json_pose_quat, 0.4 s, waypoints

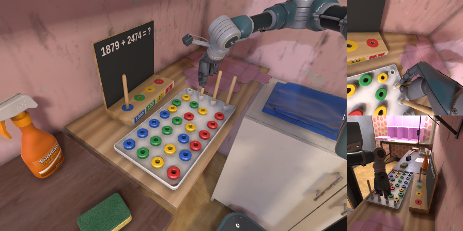R 494 -138 82, -11 11 -99, 69 -70 -16, 3, tips 16 37 124, 23 52 125, 6 58 125, -10 40 63, -21 39 57. Camera 170 425 457, 48 -59 -65, -74 -67 6
{"arm": {"position": [0.494, -0.138, 0.082], "rotation": [0.072, -0.923, -0.378, 0.031], "gripper": 0.003, "thumb": [0.016, 0.037, 0.124], "index": [0.023, 0.052, 0.125], "middle": [0.006, 0.058, 0.125], "ring": [-0.010, 0.040, 0.063], "little": [-0.021, 0.039, 0.057]}}

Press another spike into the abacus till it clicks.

{"arm": {"position": [0.506, -0.123, 0.117], "rotation": [0.073, -0.918, -0.389, 0.031], "gripper": 0.000, "thumb": [0.016, 0.044, 0.122], "index": [0.023, 0.050, 0.124], "middle": [0.006, 0.052, 0.123], "ring": [-0.010, 0.040, 0.058], "little": [-0.021, 0.040, 0.053]}}
